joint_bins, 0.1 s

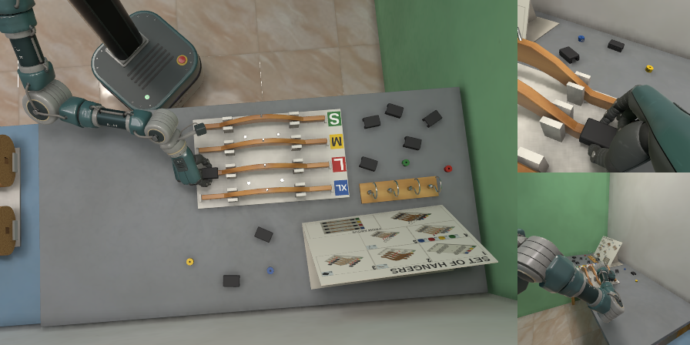R joints 30 32 -36 90 9 -67 88, 651 -193 822, 30 29 -91, 71 -70 1, 15, tips 16 25 124, 15 67 125, 6 45 63, -10 43 57, -22 42 52. Torso joints 710. Base. Camera 878 -219 2119, -9 10 -99, 75 66 -1

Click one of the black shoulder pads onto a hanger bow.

128 128 128 127 128 128 128 1 128 128 128 128 128 128 128 128 128 128 128 127 128 128 128 128 128 128 128
